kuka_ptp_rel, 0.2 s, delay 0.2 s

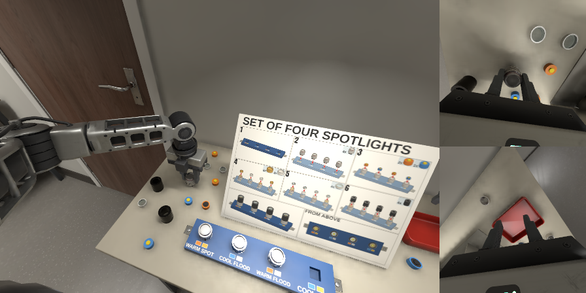R joints 84 60 -96 61 -87 78 -146, 500 -480 93, 1 0 -100, -53 -85 -1, 44. L joints 65 46 -82 95 72 -82 47, 450 216 33, 0 0 -100, -5 -100 0, 35. Torso joints 426. Base. Camera 120 23 506, 71 20 -67, 27 -96 0

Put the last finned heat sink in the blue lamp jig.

R: PTP_REL {A1 -0.04, A2 -0.05, A3 -0.01, A4 -0.08, A5 0.01, A6 -0.03, A7 -0.03}
L: PTP_REL {A1 2.29, A2 -0.40, A3 -0.64, A4 5.78, A5 1.56, A6 -2.99, A7 6.78}
L: GRIP(26.7)
